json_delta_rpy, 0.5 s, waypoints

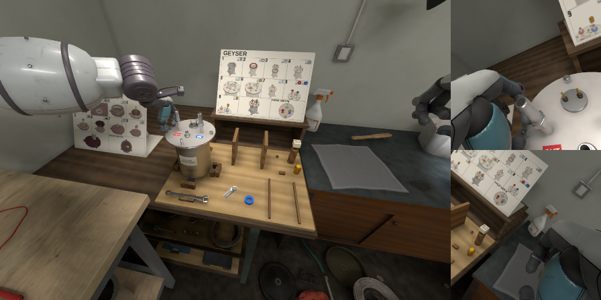R 638 -385 371, 0 1 -100, 98 19 0, 11, tips 24 36 133, 26 80 136, 9 54 93. L 735 332 226, 0 0 -100, -94 -35 0, 0, tips 14 -43 133, 36 -72 135, 9 -55 88. Base. Head 11 40. Camera 226 16 583, 75 14 -64, 19 -98 0

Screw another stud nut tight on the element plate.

{"right": {"position": {"x": -0.4, "y": -0.2, "z": 0.1}, "thumb": {"thumb_x": -0.1, "thumb_y": -0.1, "thumb_z": 0.0}, "middle": {"middle_x": 0.0, "middle_y": 0.0, "middle_z": -0.5}}, "left": {"position": {"x": -0.4, "y": -0.3, "z": 0.4}, "thumb": {"thumb_x": 12.4, "thumb_y": -5.2, "thumb_z": -2.3}, "index": {"index_x": -8.1, "index_y": 4.8, "index_z": -2.2}, "middle": {"middle_x": 0.0, "middle_y": 0.0, "middle_z": -0.7}}, "base": {"forward": -0.1, "left": -0.1, "turn_left": 0.0}}
